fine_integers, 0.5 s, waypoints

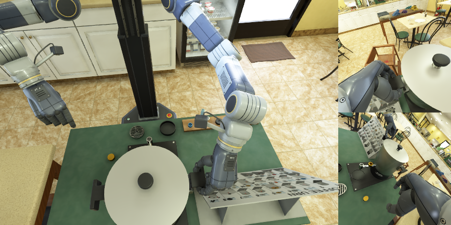R 482 -186 342, 0 0 -100, 81 59 0, 30, tips 15 15 124, 15 78 125, 7 44 74, -10 40 66, -21 39 59. L 700 199 299, -9 -43 -90, -99 -1 10, 22, tips 15 -21 124, 15 -71 125, 6 -45 62, -10 -43 56, -22 -42 51. Base. Camera 830 113 807, -59 4 -81, 10 100 -2
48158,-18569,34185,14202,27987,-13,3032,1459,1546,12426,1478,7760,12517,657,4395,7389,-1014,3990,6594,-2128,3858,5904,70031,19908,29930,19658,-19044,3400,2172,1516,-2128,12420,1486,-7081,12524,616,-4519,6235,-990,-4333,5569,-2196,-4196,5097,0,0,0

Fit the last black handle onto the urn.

48165,-18584,34178,14204,27990,-6,3017,1472,1624,12422,1478,7718,12517,658,4395,7399,-1020,3979,6592,-2116,3887,5819,69936,19788,29447,19820,-19478,3993,620,1631,-3663,12079,1696,-5519,12136,618,-4521,6227,-1001,-4356,5556,-2160,-4197,5088,3,8,2
